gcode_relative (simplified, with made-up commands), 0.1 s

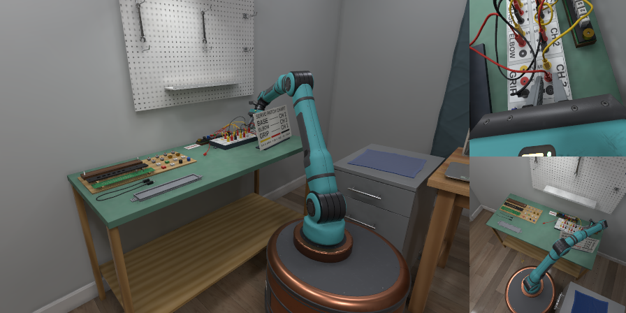R 800 -314 819, -1 65 -76, 100 3 2, 19. Base. Camera -418 1000 1252, 68 -65 -34, -70 -72 -2

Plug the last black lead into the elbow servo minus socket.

G91 G1 X-1.3 Y-1.6 Z17.4 A-1.0 B-1.4 C-0.3 S18.8
